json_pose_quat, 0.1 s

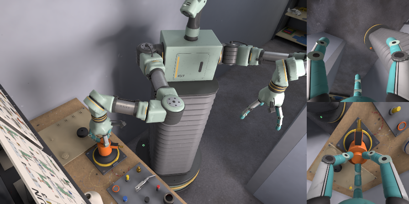R 377 -434 123, 0 0 -100, 78 -63 0, 26, tips 0 -21 146, 18 10 145, -18 11 145. L 405 240 261, 0 0 -100, 0 -100 0, 142, tips 0 82 147, 71 -41 147, -71 -41 147. Base. Camera 974 -329 929, -71 13 -69, 13 99 5
{"right": {"position": [0.377, -0.434, 0.123], "rotation": [0.000, 0.902, 0.432, -0.001], "gripper": 0.026, "thumb": [0.000, -0.021, 0.146], "index": [0.018, 0.010, 0.145], "middle": [-0.018, 0.011, 0.145]}, "left": {"position": [0.405, 0.240, 0.261], "rotation": [0.000, -1.000, -0.001, 0.001], "gripper": 0.142, "thumb": [0.000, 0.082, 0.147], "index": [0.071, -0.041, 0.147], "middle": [-0.071, -0.041, 0.147]}, "base": [0.000, 0.000, 0.000]}

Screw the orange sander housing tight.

{"right": {"position": [0.376, -0.435, 0.125], "rotation": [0.001, 0.992, 0.130, 0.000], "gripper": 0.011, "thumb": [0.000, -0.008, 0.139], "index": [0.001, 0.002, 0.137], "middle": [-0.003, -0.003, 0.135]}, "left": {"position": [0.404, 0.240, 0.261], "rotation": [0.000, -1.000, -0.001, 0.000]}}
